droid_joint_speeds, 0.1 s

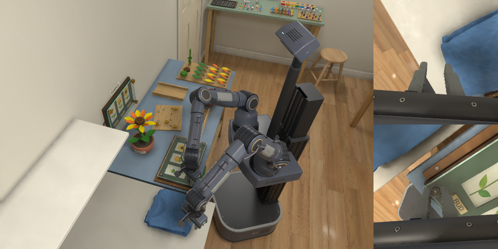R joints -19 72 32 72 -53 66 38, 472 130 51, 0 0 -100, 50 -86 0, 16. L joints -5 41 -39 78 8 59 2, 522 399 130, 1 0 -100, 50 -86 0, 28. Torso joints 498. Base. Camera 697 913 1335, -17 -67 -72, -98 22 2

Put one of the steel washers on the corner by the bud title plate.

[0.00, 0.00, 0.00, 0.00, 0.00, 0.00, 0.00, 0.72, 0.00, 0.00, 0.00, 0.00, 0.00, 0.00, 0.00, 0.75, 0.000, 0.000, 0.000, 0.00]
